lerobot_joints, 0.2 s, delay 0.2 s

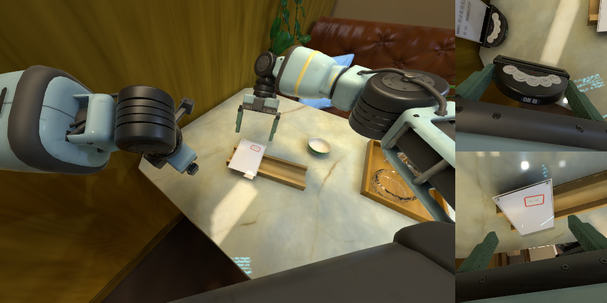R joints 128 22 -103 48 127 -101 -116, 598 -185 95, -45 27 -85, -59 -81 6, 110. L joints 132 25 -91 119 70 -93 45, 500 64 142, 47 4 -88, -66 -65 -38, 107. Torso joints 293. Base. Head -12 49. Camera 225 -15 451, 65 -13 -75, -20 -98 0
{"right_j1.pos": 127.8, "right_j2.pos": 21.5, "right_j3.pos": -103.0, "right_j4.pos": 48.0, "right_j5.pos": 126.8, "right_j6.pos": -101.1, "right_j7.pos": -116.3, "right_grip.pos": 100, "left_j1.pos": 132.2, "left_j2.pos": 24.6, "left_j3.pos": -91.2, "left_j4.pos": 118.8, "left_j5.pos": 69.9, "left_j6.pos": -93.0, "left_j7.pos": 45.1, "left_grip.pos": 97, "t1.pos": 293.1, "forward.pos": 0.0, "left.pos": 0.0, "turn_left.pos": 0.0, "pan.pos": -11.5, "tilt.pos": 48.7}

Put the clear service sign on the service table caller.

{"right_j1.pos": 126.2, "right_j2.pos": 21.8, "right_j3.pos": -101.9, "right_j4.pos": 47.0, "right_j5.pos": 126.7, "right_j6.pos": -100.6, "right_j7.pos": -120.4, "right_grip.pos": 100, "left_j1.pos": 132.0, "left_j2.pos": 24.7, "left_j3.pos": -90.9, "left_j4.pos": 118.5, "left_j5.pos": 70.0, "left_j6.pos": -93.1, "left_j7.pos": 46.0, "left_grip.pos": 88, "t1.pos": 293.2, "forward.pos": 0.0, "left.pos": -0.1, "turn_left.pos": 0.0, "pan.pos": -11.5, "tilt.pos": 48.7}
